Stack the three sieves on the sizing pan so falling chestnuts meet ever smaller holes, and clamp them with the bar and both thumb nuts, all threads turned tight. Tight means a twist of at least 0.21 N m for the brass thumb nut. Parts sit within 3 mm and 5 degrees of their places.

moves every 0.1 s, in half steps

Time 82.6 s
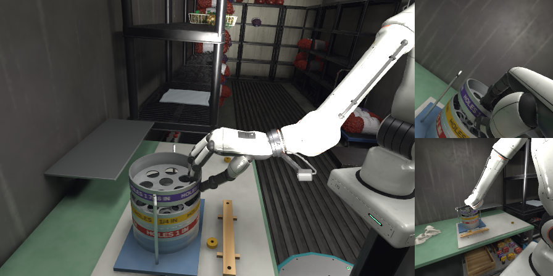C525 R504593375448585506415447505000t522556676i530580678m506575677r483580672l462588655e634486407

R501506498502500507500
R502514494502500510500
R504518495
R503514500t497521492
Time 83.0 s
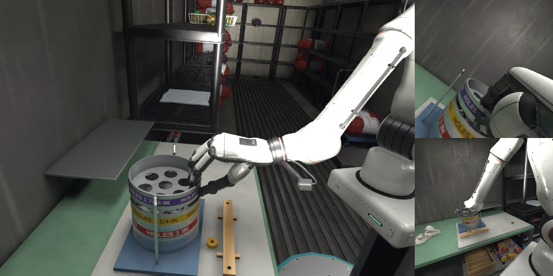C525 R504596374445583507417445505000t522556676i530580678m506575677r483580672l462588655e632487405

R504510501
R504504501
R504502501
R503502503498498499500
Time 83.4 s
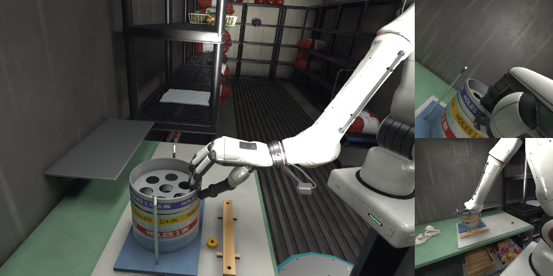C525 R504598374445583507417445505000t522556676i530580678m506575677r483580672l462588655e630487405

R500498503498500496500
R500498503500500494500t497516494i500490496m500497498r500497499
R500498503500500497500t499505498i500497499m500499499r500499500l500499500
Rt500499500i500501500m500501500r500501500l500501500
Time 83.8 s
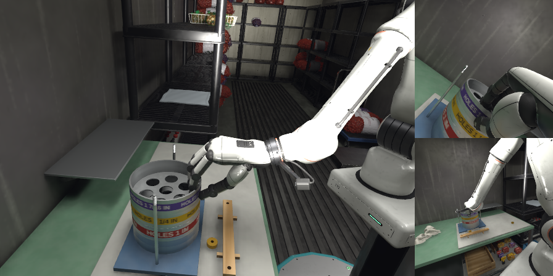C525 R504598374449586506415448505002t522555676i530581678m506576677r483581673l462588655e631487405

Rt500499500m500501500r500501500
Rt500498500i500502500m500502500r500502500l500503500
Rt499498500i500502500m500502500r500503500l500503500
Rt499494500i500505500m500507500r500506500l500506500
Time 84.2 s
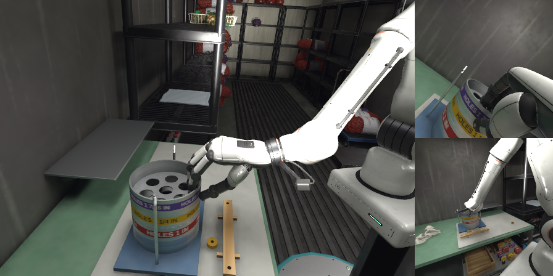C525 R504598374448585506415448505007t522553676i530584678m506578677r483584673l462591655e631487405

Rt499489500i500508500m500510501r500508500l499507500
Rt499492500i500505500m500509501r500505500l499504500
Ri500501500l499500500
Ri500499500l500497500
Rm499501500l500497500
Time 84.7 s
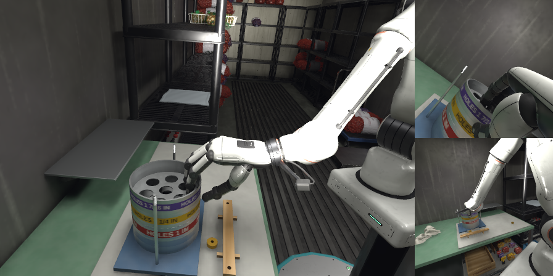C525 R504598374448585506415448505024t521544676i530589678m506589678r483590673l461594655e631487405

hold
hold
R502474501
R503448503
R509430502
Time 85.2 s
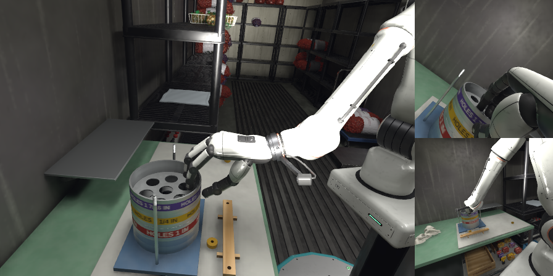C525 R504593374448585506415447505024t521544676i530589678m505589678r483590673l461593655e634486407

R516430500
R524440500
R527454500
R518476500
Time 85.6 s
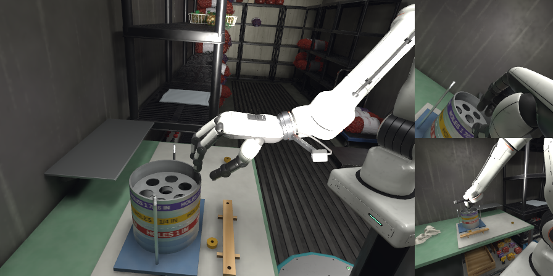C525 R509580374448585506415447505024t521544676i530589678m505589678r483590673l461593655e645483412

hold
hold
hold
hold
Rt500494502i501509503m500503501r500499499
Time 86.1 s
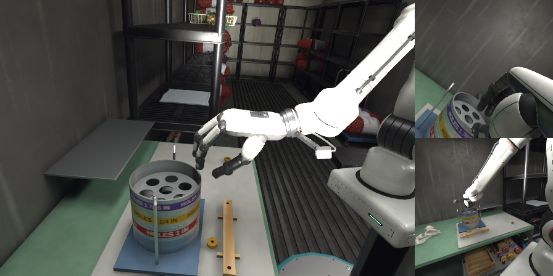C525 R509580373448585506415448505024t521544676i530589678m505589678r483590673l461593655e646483412

Rt500476504i502528504m501519503r501484489l502493498
Rt500459503i503541502m502532504r502471465l507473482
Rt501455498i503546496m503548500r503469439l510461455
Rt501465495i502531495m503534498r502486440l506474441
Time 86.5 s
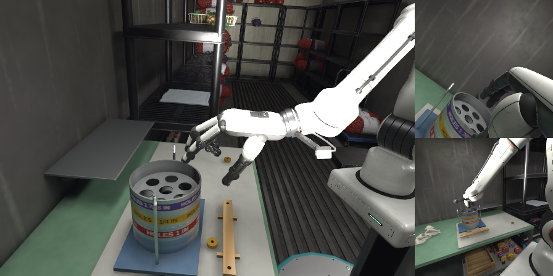C525 R509580373448585506415448505104t521504680i533633681m507624682r485558633l469563633e646483412

Rm502525496r501497466l501493457
Rt500492498r500502486l499503480
Rr500501495l501500495
Rt500502500i500498500m500499499r500501496l501500495
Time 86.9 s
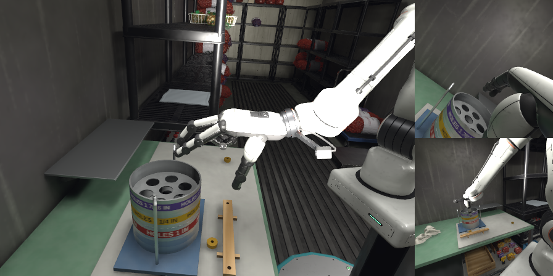C525 R509580373448585506415448505136t522485675i534648677m509649678r486557596l470556589e646483412

R503494503498502499500t500504501i500496501m500498500r500501497
R506490502500504497500t500504501m500499500r500500499l500500497
R511492502500506497500t499503501i500498501m500499500
R514498502498506499500t500504500i500497500m500497500
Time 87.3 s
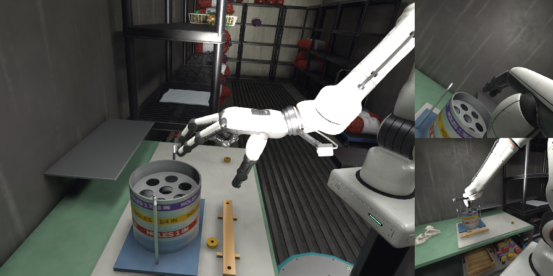C525 R511578374449586507414449508135t522489676i534645678m509647678r486557594l470555585e647483413

R516504503498508499500t500503500i500496500m500495500
R517508504500508500500t500504500i500497500m500495500
R517510504501508498500i500497500m500495500
R517512504500508500500t500503501i500499500m500499500
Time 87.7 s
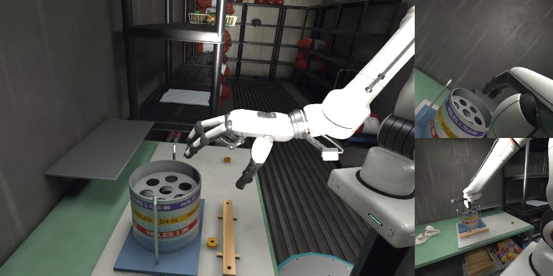C525 R514580374450586510415449513125t522494677i534640678m509641678r486557594l470555585e648483413

R519514503500508500500t500511502i500495501m500496501r500501498l500501497
R520516504500506500500t500504500i500497500m500495500r500501500l501500500
R519516503498506499500t500500499r500500501
R519516503498506499500t500498498i500499499m500496499l500500501
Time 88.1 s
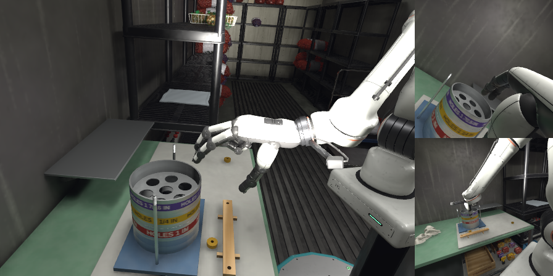C525 R518583375450586511416449518114t522500677i534635679m509636678r486557593l470555584e647483412

R517518504t500502499i500498499m500495500
R517520504500502500500t500504500i500497500m500495500
R517520504t500506500i500495500m500495500
R517522504t500506500i500495500m500495500
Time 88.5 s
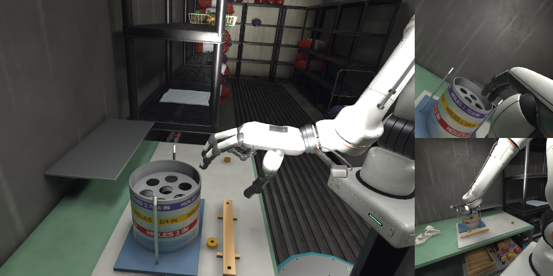C525 R522588375451586512416449520107t522503677i534632678m509630678r486557594l469556584e647483411

R514522505500498500500t500505500i500496500m500495500
R514524505500496497500t500505500i500495500m500495500
R513524506t500505500i500495500m500495500
R513524506498496496500t500505500i500495500m500495500
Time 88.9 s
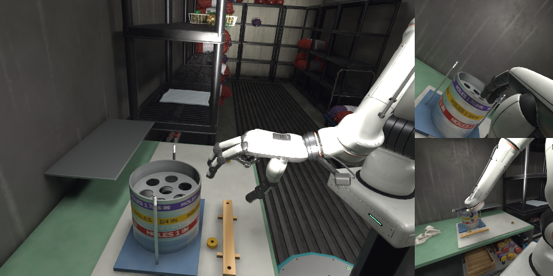C525 R525593376451587512415450518093t522510676i533625678m509623678r486557594l469556584e646483411

R510526506498494496500t500504500i500495500m500496500
R509526505498494496500t500505500i500495500m500495500
R508526507498494493500t500504500i500495500m500496500
R508526507498494493500t500505500i500495500m500495500
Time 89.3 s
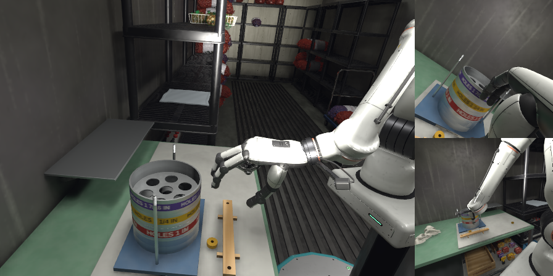C525 R527599377454589508413453515081t522515676i533619678m509617678r486557594l469556584e645483410

R503526508498494493500t500504500i500495500m500496500
R502528507498494490500i500499500m500498500
R501528508498494490500t500510500i500495500m500495499r500500497l501500498
R499528507496496489500t500503500m500495500r499500500l501500500
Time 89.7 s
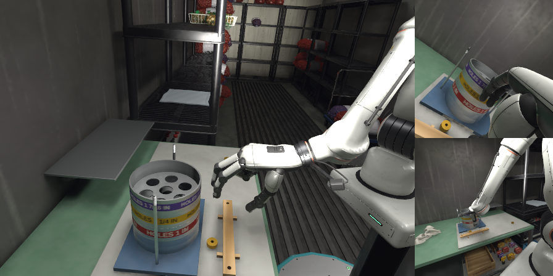C525 R527606378460591505409460511072t522521677i533615678m509613678r486557593l470556584e643484410

R498528509498496487500t500504500i500495500m500495500r500500501
R496530507499496486500t499503500i500495500m500496500
R495532509499496486500i500495500m500496500
R495532509498496485500t500503500i500495500m500495500
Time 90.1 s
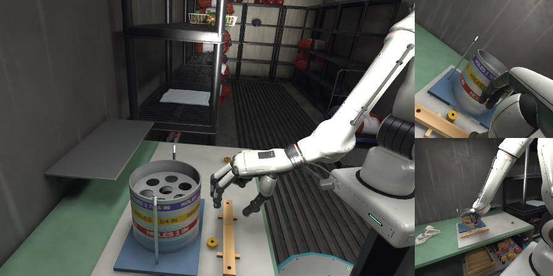C525 R527613379470595503405470509059t521526677i533608678m509607678r486557594l470556584e639484409

R495536509498496485500t500504500i500495500m500496500
R493538508498496487500i500495500m500495500
R495544506499496489500t500504500i500496500
R496542505499498492500t500501500i500499500m501500500
